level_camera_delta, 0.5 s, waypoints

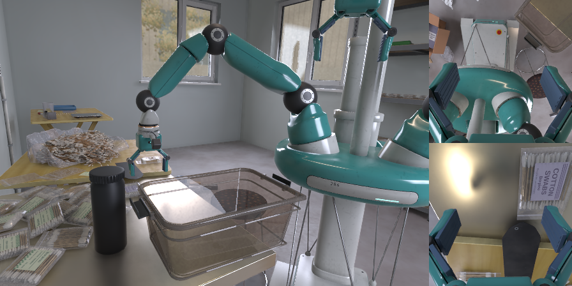R -202 306 833, 0 100 0, -87 0 -49, 96. L 247 -43 520, 0 100 0, -92 0 40, 96. Camera 356, 1 23 97, 100 -4 0

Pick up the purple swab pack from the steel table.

R441493479500501500500 L500500500
